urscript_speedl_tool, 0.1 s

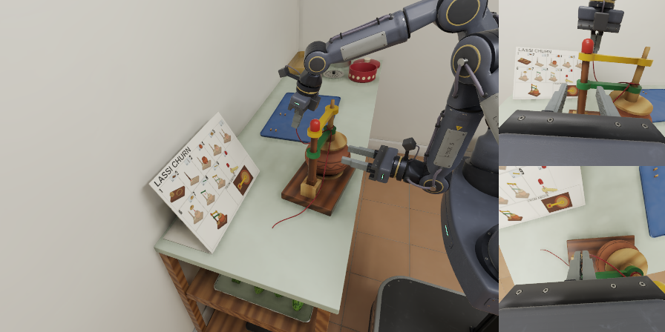R 107 493 812, -22 97 14, 53 0 85, 2. L 247 536 684, -85 0 53, 53 0 85, 50. Base. Camera 781, -6 63 78, 100 9 0

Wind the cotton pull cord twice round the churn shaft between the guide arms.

speedl(in_tool([0.005, 0.240, -0.001, 0.00, 0.00, 0.00]), a=5) # right
rq_move(254) # right
speedl(in_tool([0.000, 0.000, 0.000, 0.00, 0.00, 0.00]), a=5) # left
rq_move(139) # left
set_base([0.000, 0.000, 0.00])
